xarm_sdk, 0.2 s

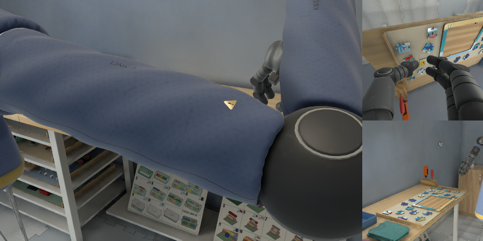R 645 -500 215, 32 38 -87, -6 92 38, 16, tips 0 -20 177, 15 18 178, -15 18 178. Camera -133 -891 570, 67 60 -43, 65 -76 -4
arm.set_servo_cartesian([645.2, -500.2, 214.6, 156.1, 18.3, 175.8])
arm.set_gripper_position(91)
arm.move_thumb(0.0, -20.4, 176.5)
arm.move_index(15.2, 18.4, 177.9)
arm.move_middle(-15.2, 18.4, 177.9)

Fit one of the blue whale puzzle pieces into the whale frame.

arm.set_servo_cartesian([661.0, -486.1, 205.7, 157.0, 17.5, 176.6])
arm.set_gripper_position(105)
arm.move_thumb(0.0, -20.9, 177.1)
arm.move_index(15.2, 20.2, 178.4)
arm.move_middle(-15.2, 20.2, 178.4)
